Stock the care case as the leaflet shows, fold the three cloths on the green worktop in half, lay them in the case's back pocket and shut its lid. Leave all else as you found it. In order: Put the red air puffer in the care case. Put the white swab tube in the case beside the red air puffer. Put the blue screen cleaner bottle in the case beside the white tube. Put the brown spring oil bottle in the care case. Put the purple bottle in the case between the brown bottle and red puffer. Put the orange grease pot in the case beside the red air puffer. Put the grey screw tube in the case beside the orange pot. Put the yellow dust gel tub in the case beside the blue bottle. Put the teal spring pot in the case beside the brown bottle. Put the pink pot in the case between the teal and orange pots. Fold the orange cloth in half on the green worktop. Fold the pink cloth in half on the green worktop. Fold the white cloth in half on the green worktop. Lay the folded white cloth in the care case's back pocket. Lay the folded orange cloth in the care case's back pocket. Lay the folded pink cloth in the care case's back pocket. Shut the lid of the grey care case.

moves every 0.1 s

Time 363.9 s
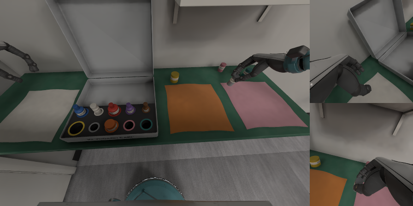C553 R584569338454588507513499599017t515529624i521560626m504562625e635534245 L391554325521598497486500401043t515482624i521424626m504424626e366533236

R457494472499487501500
R455494474499485501500
R453494475499484500500
R453494476500484500500
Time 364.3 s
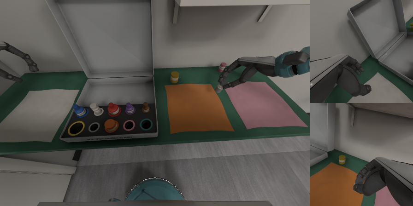C553 R564567326454589497492500600017t515529624i521560626m504562625e635534246 L391555325521598497486500401043t515482624i521424626m504424626e366533236

R453494477500484501500e496495516
R453494478499484501500
R453493478499484500500
R453494477500484500500
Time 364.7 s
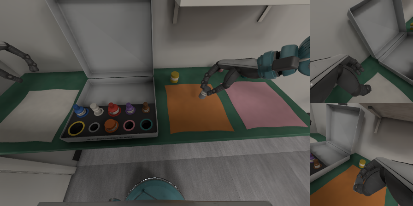C553 R544564316456588485469500595017t515529624i521560626m504562625e632532255 L391555325521598497486500401043t515482624i521424626m504424626e366533236

R453494477500484501500
R452494477500484501500
R452494478500485500500e481492535
R452495479500485500500e476490537
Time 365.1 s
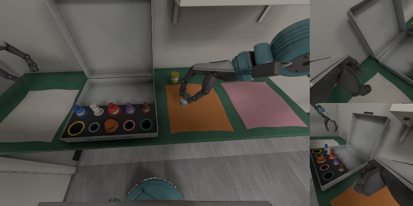C553 R523561305460589476447500585017t515529624i521560626m504562625e625530269 L391555325521598497486500401043t515482624i521424626m504424626e366533236

R451495481500485501500e471491538
R450496483499486501500
R449496485500488500500
R449497487500489500500
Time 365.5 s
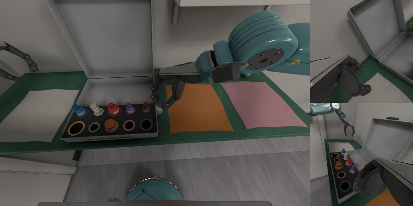C553 R502560298466588468431500573017t515529624i521560626m504562625e610526286 L391555325521598497486500401043t515482624i521424626m504424626e366533236

R448498489500490501500e453493532
R448499490500490501500
R448499492500491500500
R448499494500491500500
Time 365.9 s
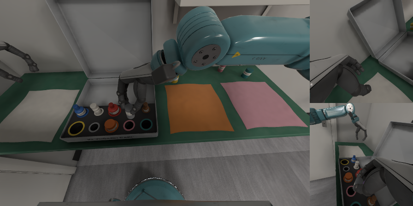C553 R479559293472588463421501562017t515529624i521560626m504562625e588524299 L391555325521598497486500401043t515482624i521424626m504424626e366533236

R450500494500492501500
R453500494500493501500e454498510
R458499495501494501500
R462500496501494501500
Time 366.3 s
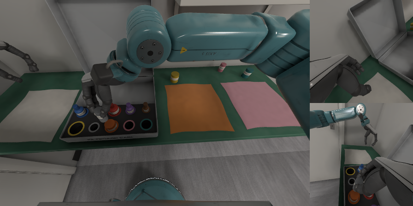C553 R460559291476588460415501553017t515529624i521560626m504562625e567523304 L391554325521598497486500401043t515482624i521424626m504424626e366533236

R466503497500495501500
R472507497500496500500
R481513498500497500500
R489518499t501512497i500492498m500496498
